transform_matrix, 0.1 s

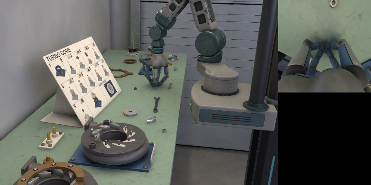R 361 -251 21, 1 0 -100, -2 -100 0, 14, tips 0 -15 157, 17 0 157, 0 18 157, -17 0 157. Base. Camera 160 1299 555, 17 -92 -35, -98 -19 1
matrix: 1.000 -0.025 0.006 0.361 -0.025 -1.000 0.003 -0.251 0.006 -0.003 -1.000 0.021; gripper: 0.014; thumb: 0.000 -0.015 0.157; index: 0.017 0.000 0.157; middle: 0.000 0.018 0.157; ring: -0.017 0.000 0.157
base: 0.000 0.000 0.000

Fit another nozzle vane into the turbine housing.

matrix: 1.000 -0.025 0.006 0.361 -0.025 -1.000 0.003 -0.251 0.006 -0.003 -1.000 0.039; gripper: 0.001; thumb: 0.000 -0.006 0.153; index: 0.001 0.000 0.150; middle: 0.000 0.004 0.150; ring: -0.005 0.000 0.151
